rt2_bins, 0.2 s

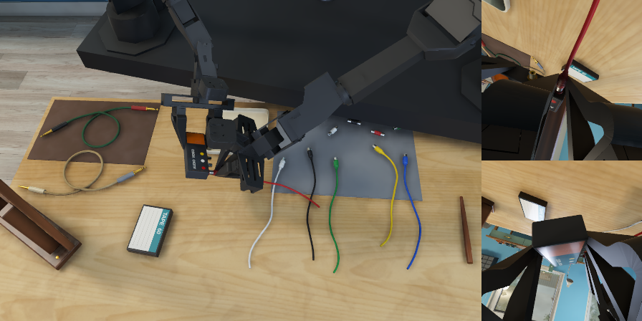R 404 -153 125, 73 9 -68, -48 77 -42, 45. L 451 -84 119, 20 -68 -70, 91 39 -12, 10. Camera 835 154 824, -50 -24 -83, -31 95 -8

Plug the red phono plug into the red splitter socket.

0 128 127 128 130 128 126 100 127 129 124 119 134 132 233
